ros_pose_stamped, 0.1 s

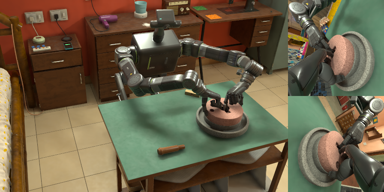R 706 69 84, 38 6 -92, 1 100 7, 40, tips 16 11 125, 16 87 125, 7 45 62, -10 43 56, -22 41 51. L 710 193 84, 38 -7 -92, 5 100 -5, 40, tips 19 -10 125, 19 -86 125, 6 -45 63, -10 -43 56, -22 -42 51. Base. Camera 1778 -716 1015, -78 30 -55, 35 94 2
right_pose: {position: {x: 0.7061, y: 0.0689, z: 0.0838}, orientation: {x: 0.011, y: 0.980, z: 0.034, w: 0.193}}
right_gripper: {position: 0.0401}
right_thumb: {thumb_x: 0.0160, thumb_y: 0.0111, thumb_z: 0.1246}
right_index: {index_x: 0.0163, index_y: 0.0873, index_z: 0.1250}
right_middle: {middle_x: 0.0068, middle_y: 0.0452, middle_z: 0.0622}
right_ring: {ring_x: -0.0102, ring_y: 0.0433, ring_z: 0.0558}
right_little: {little_x: -0.0219, little_y: 0.0414, little_z: 0.0507}
left_pose: {position: {x: 0.7097, y: 0.1932, z: 0.0842}, orientation: {x: 0.018, y: 0.981, z: -0.030, w: 0.193}}
left_gripper: {position: 0.0404}
left_thumb: {thumb_x: 0.0195, thumb_y: -0.0101, thumb_z: 0.1246}
left_index: {index_x: 0.0188, index_y: -0.0862, index_z: 0.1250}
left_middle: {middle_x: 0.0065, middle_y: -0.0447, middle_z: 0.0630}
left_ring: {ring_x: -0.0103, ring_y: -0.0434, ring_z: 0.0556}
left_little: {little_x: -0.0221, little_y: -0.0421, little_z: 0.0509}
base: {forward: 0.0000, left: 0.0000, turn_left: 0.000}

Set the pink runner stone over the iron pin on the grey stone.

right_pose: {position: {x: 0.7032, y: 0.0694, z: 0.0853}, orientation: {x: 0.008, y: 0.980, z: 0.039, w: 0.193}}
right_gripper: {position: 0.0251}
right_thumb: {thumb_x: 0.0174, thumb_y: 0.0601, thumb_z: 0.1087}
right_index: {index_x: 0.0195, index_y: 0.0425, index_z: 0.1143}
right_middle: {middle_x: 0.0067, middle_y: 0.0444, middle_z: 0.0628}
right_ring: {ring_x: -0.0105, ring_y: 0.0427, ring_z: 0.0560}
right_little: {little_x: -0.0215, little_y: 0.0414, little_z: 0.0507}
left_pose: {position: {x: 0.7066, y: 0.1924, z: 0.0858}, orientation: {x: 0.024, y: 0.981, z: -0.034, w: 0.192}}
left_gripper: {position: 0.0249}
left_thumb: {thumb_x: 0.0186, thumb_y: -0.0601, thumb_z: 0.1086}
left_index: {index_x: 0.0200, index_y: -0.0404, index_z: 0.1128}
left_middle: {middle_x: 0.0065, middle_y: -0.0448, middle_z: 0.0629}
left_ring: {ring_x: -0.0105, ring_y: -0.0428, ring_z: 0.0557}
left_little: {little_x: -0.0215, little_y: -0.0417, little_z: 0.0509}
base: {forward: -0.0001, left: 0.0001, turn_left: 0.000}
